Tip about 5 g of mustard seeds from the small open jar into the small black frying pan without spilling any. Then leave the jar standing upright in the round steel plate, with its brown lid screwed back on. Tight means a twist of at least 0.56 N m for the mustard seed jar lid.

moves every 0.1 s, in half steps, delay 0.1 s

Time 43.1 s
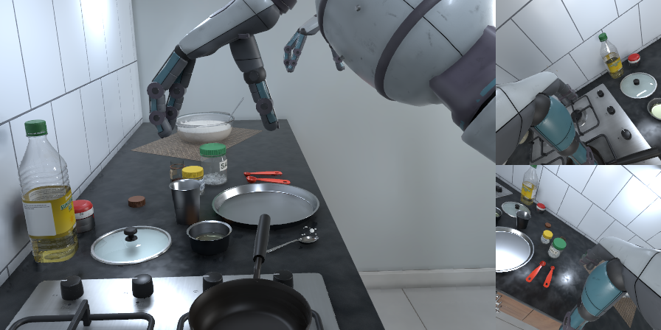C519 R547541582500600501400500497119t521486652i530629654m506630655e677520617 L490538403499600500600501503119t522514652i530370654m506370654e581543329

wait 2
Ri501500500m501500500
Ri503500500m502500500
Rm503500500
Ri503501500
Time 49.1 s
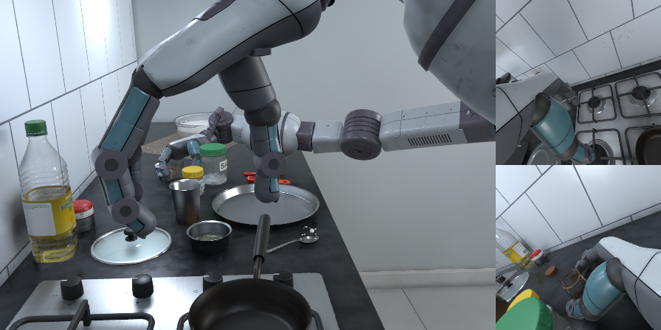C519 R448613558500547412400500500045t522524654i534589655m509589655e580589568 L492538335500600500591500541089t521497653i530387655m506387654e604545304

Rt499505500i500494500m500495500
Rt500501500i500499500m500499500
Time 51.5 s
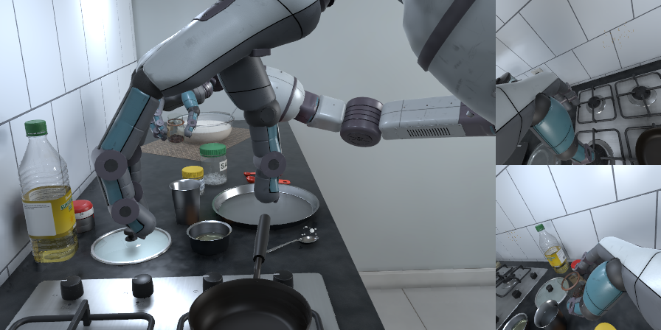C519 R456573517510566425402494482038t522527653i533584655m509585654e581581573 L492538335500600500591500541089t521497653i530387655m506387654e604545304

R527496387515486506500
R528498385515488506500
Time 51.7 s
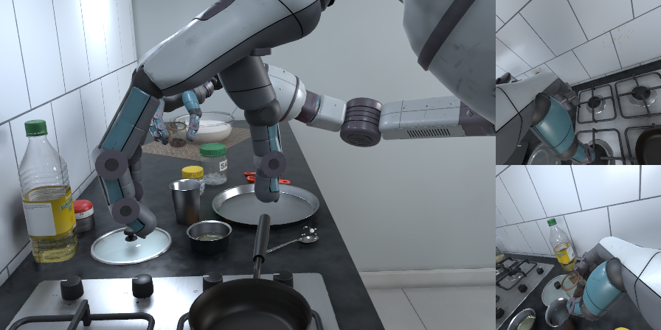C519 R458573506512570430403493477038t522527653i533584655m509585654e580581571 L492538335500600500591500541089t521497653i530387655m506387654e604545304

R526498385515488506500
R527496387515488506500e481494473
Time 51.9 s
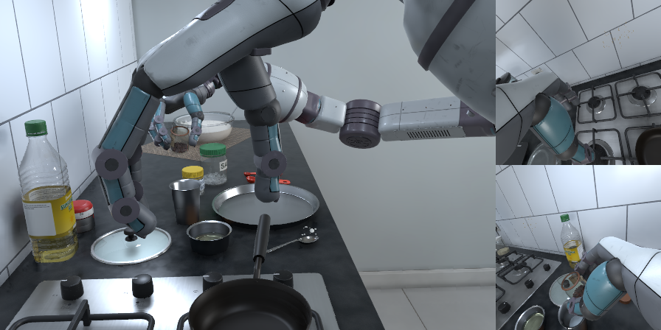C519 R461573497512573433404492474038t522527653i533584655m509585654e578582568 L492538335500600500591500541089t521497653i530387655m506387654e604545304

R527496387515486505500e475488465
R527496387515486505500e477488464
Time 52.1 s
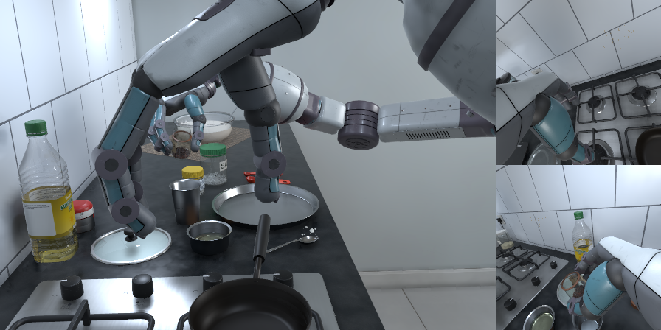C519 R464573483514578439406492468038t522527653i533584655m509585654e576581565 L492538335500600500591500541089t521497653i530387655m506387654e604545304

R526498385513486506500e471488456
R528498385515488506500
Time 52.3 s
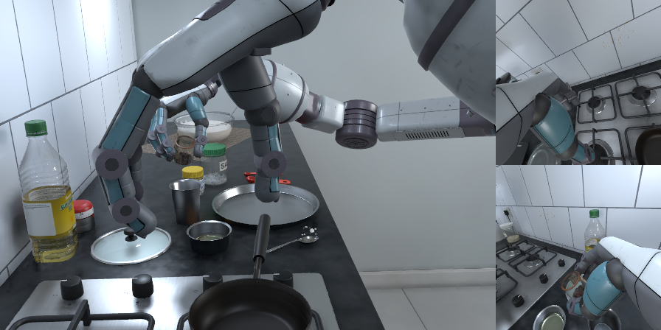C519 R466572475515580443407492464038t522527653i533584655m509585654e573579561 L492538335500600500591500541089t521497653i530387655m506387654e604545304

R528498385515488506500
R530496386515488506500
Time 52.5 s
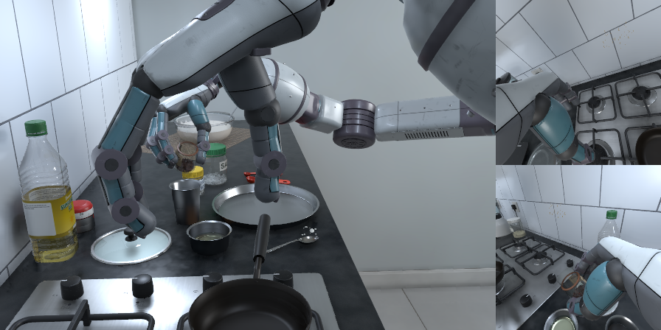C519 R469573463516584448409492459038t522527653i533584655m509585654e570578556 L492538335500600500591500541089t521497653i530387655m506387654e604545304

R527498387515488505500
R528500385515488505500e470476439
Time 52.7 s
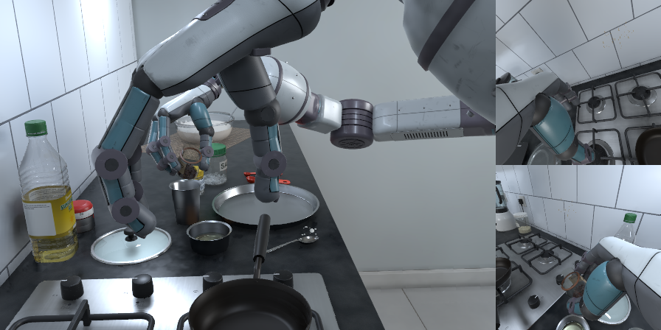C519 R472573449517587454411493454038t522527653i533584655m509585654e567577550 L492538335500600500591500541089t521497653i530387655m506387654e604545304

R526504385515486506500e471476435
R527508387515486506500e473478431
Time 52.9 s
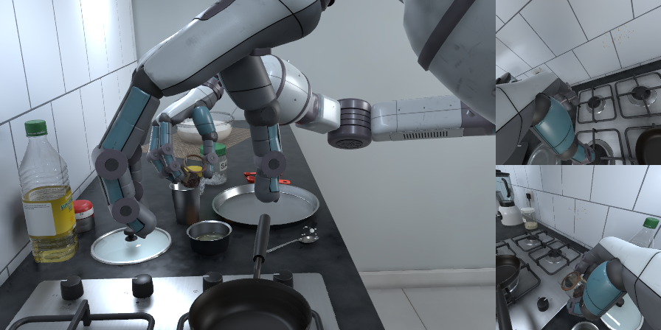C519 R474573441517589458413494451038t522527653i533584655m509585654e564574543 L492539335500600500591500541089t521497653i530387655m506387654e604545304

R528510385515488506500e474480426
R528512385515488506500e475478422
